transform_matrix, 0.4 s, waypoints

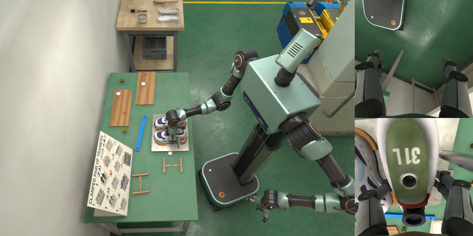R 474 -234 918, 0 0 -100, 34 94 0, 69, tips 0 -43 145, 12 42 147, -12 43 147. L 201 381 952, 0 -1 -100, -18 98 -1, 123, tips 0 68 147, 12 -71 148, -12 -71 148. Base. Camera 739 481 2323, -21 -50 -84, -93 35 2
right matrix: -0.942 0.337 0.001 0.474 0.337 0.942 -0.003 -0.234 -0.002 -0.002 -1.000 0.918; gripper: 0.069; thumb: 0.000 -0.043 0.145; index: 0.012 0.042 0.147; middle: -0.012 0.043 0.147
left matrix: -0.983 -0.183 0.002 0.201 -0.183 0.983 -0.006 0.381 -0.001 -0.006 -1.000 0.952; gripper: 0.123; thumb: 0.000 0.068 0.147; index: 0.012 -0.071 0.148; middle: -0.012 -0.071 0.148
base: 0.000 0.000 0.000

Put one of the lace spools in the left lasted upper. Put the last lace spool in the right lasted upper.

right matrix: -0.942 0.337 0.001 0.474 0.337 0.942 -0.003 -0.234 -0.002 -0.002 -1.000 0.931; gripper: 0.068; thumb: 0.000 -0.044 0.145; index: 0.012 0.043 0.147
left matrix: -0.982 -0.187 0.002 0.221 -0.187 0.982 -0.007 0.372 0.000 -0.007 -1.000 0.953; gripper: 0.122; thumb: 0.000 0.067 0.146; index: 0.012 -0.066 0.146; middle: -0.012 -0.066 0.147
